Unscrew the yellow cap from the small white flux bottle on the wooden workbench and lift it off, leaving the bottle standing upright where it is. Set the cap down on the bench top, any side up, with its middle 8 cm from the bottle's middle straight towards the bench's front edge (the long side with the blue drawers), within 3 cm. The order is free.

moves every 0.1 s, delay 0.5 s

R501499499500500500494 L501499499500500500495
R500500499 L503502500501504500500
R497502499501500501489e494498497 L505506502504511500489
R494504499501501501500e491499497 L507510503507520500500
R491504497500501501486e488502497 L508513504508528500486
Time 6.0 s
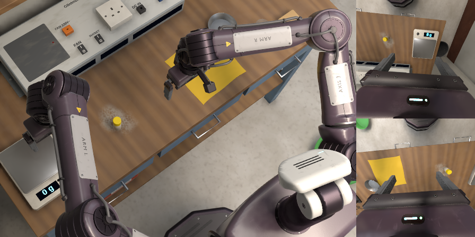C568 R541828406500600500422500437110e614742406 L458805358500600500422500437110e489729288

R488506497 L510517506510535501500e484518482
R486508498500501501495 L512520508513540502495e478528478
R485509497 L513522508514542504500e478533477
R485508496501501501494 L513521508515542506494e482533479
R486508496 L513520508515541509500e487528480
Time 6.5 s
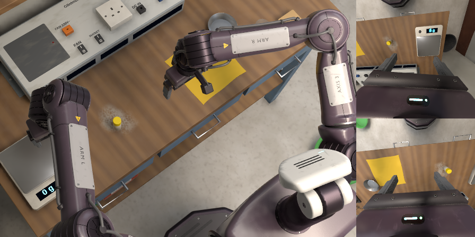C568 R538829406499600501422500438093e612742405 L461810360502600508407505463093e486731282

R486508495500501501495 L513520508516540511495
R487509496500502501500 L514520508516540512500
R486510496500501501494 L514520508516539514494e494522486
R485509495501501501500 L513521508517538516500
R485509494501501501495 L512521508518537518495
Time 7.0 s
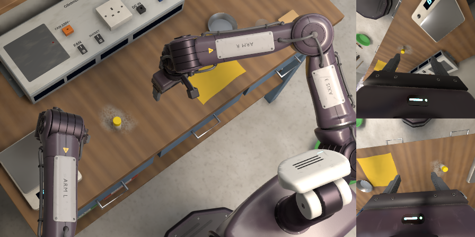C568 R529834404498600501421499439082e603745403 L467822364508595531409495541082e475747269

R486509494500501502500 L513520507519536520500e497522487
R486510494 L514519507519535521500e497524488
R486510494500501501500 L513519508519534523500
R486510493500502501500 L513520508520533525500e499520495
R485510493 L513520508520531526500e499521497
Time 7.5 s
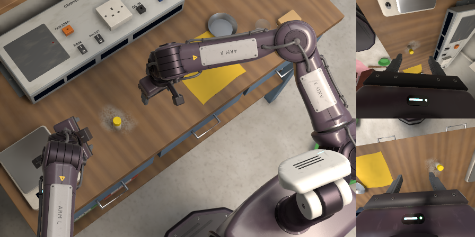C568 R520840402497600502419499441066e595749400 L474834369514584552466455583066e473758259

R485510492501501501497 L513519507520529527497e498519497
R486510492 L513519507521528529500e498517501
R485511492500501502500e485517492 L513520506522526531500e498517505
R485512491500501502500e485521492 L513520507521524531500e498521506
R486510492 L512519508521523532500
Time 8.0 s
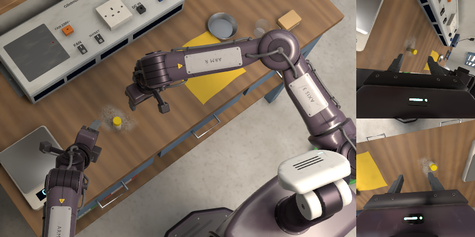C568 R512845399495600502418497443066e588753398 L480844373519570569535430562066e472768254

R487510491500501501500 L512518506521520531500
R488509492 L510515504519516528500e500521509
R491507494500501501500 L509511503515511522500e500517510
R494504495 L507509502511507517500e499509510
R498502497 L505504503506505511500e499506509
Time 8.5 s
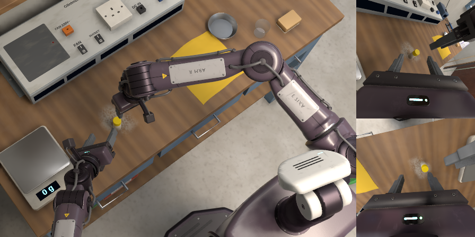C568 R503851394494600502417496444063e580760393 L486855377523551583589454503063e471778254

L503501501502502504500
hold
hold
hold
hold
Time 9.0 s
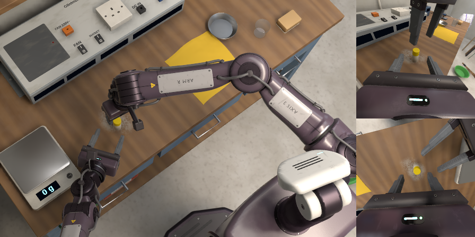C568 R496856391493600502416495445063e574765387 L491863380526536590596500473063e471787260

hold
R503499499 L502499500
R504499499
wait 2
R501500500500500500493 L502500500500500500493
R500504501500500499500 L503507504
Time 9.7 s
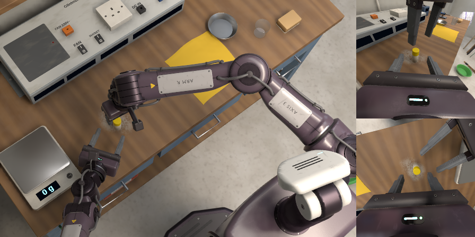C568 R497856391493600502416495445063e574765388 L491863380526536590596500473063e471787260

R499509501500500498485 L503515508500500500485
R497515502499500497500 L504521514
R496519502499500497493 L506524519500500500496
R497520501499500497500 L507522521
R499518501e487525480 L507517520
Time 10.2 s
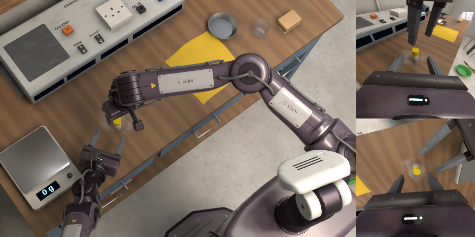C568 R497857391493600502416496446063e573766387 L491864380526536590596500472059e471788261

R501513500e493520488 L506510515
R504509499500500500491 L505505510500500500489
R504504499 L503501506
R502501499 L502500502
L501500500
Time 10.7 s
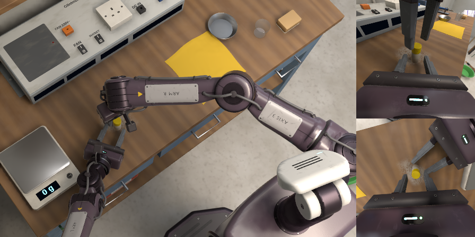C568 R494866392499600501416499446044e567773379 L494876389526536590596500472044e472795272

R503499499
hold
R504499500500500500465 L502499500500500501467
hold
hold
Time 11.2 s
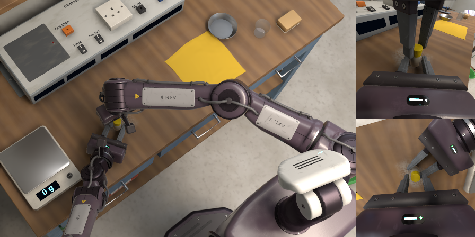C568 R494870392499600500416499446035e565779376 L495878394526536590596499472033e473799278

hold
hold
hold
hold
hold
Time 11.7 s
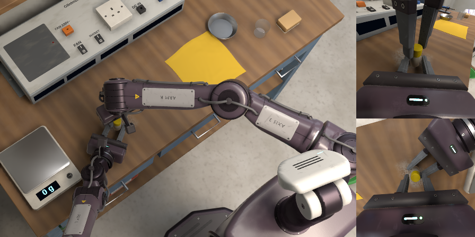C568 R494870392499600500416499445024e565779376 L495878394526536590596500472033e473799278

hold
hold
R504499499
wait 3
R503499499501489500500
R503499499501476500500
R503499499500463500500
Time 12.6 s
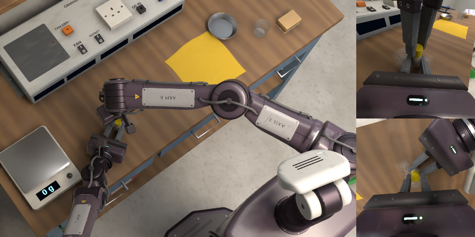C568 R494870392499600500416499446024e566778377 L495878394526536590596500472023e473799278

R503499499501453500500
R504499499501449500500
R503499500501449500500e499500498
R503499500501449500500e499505497
R503499500501449499500e497504495
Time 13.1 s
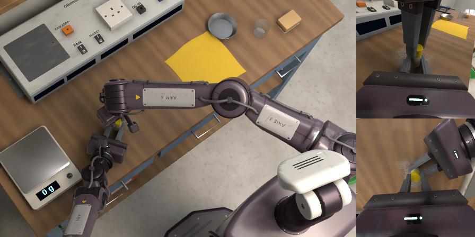C568 R494870392499600501427500432024e566777377 L495878394525535590596500473023e473799278

R503499500502449500500e498503495 Le500501502
R503499500502449500500e498503497
R503499501501449500500e498502497
R503500501501449500500e498503497
R503499501502449500500e498502497
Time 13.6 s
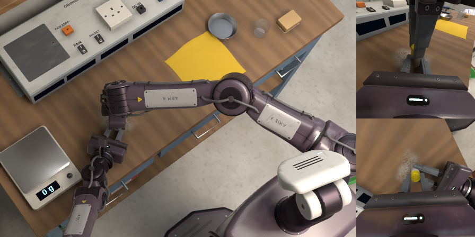C568 R494869392499600500523500403024e566774377 L495878394526536590596501472023e473799277

R503499501502448500500e498503497
R503499500501448500500e498503498
R502499501501449501500e499504500
R502499501501449501500e500503499
R502499501501449501500e499503499
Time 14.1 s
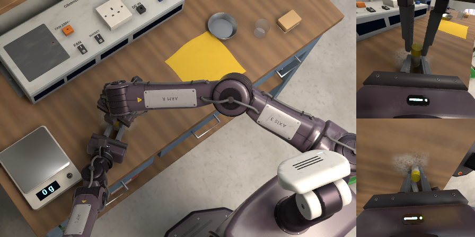C568 R494869391499600500594501466024e566774377 L495878394526536590596501472023e473799278

R502499501501449501500e500502499
R502499501501448501500e500500499
R502499500501448501500e500500499
R502499500501449500500e498502497 L502499499500500499500
R502499500501449500500e498503497
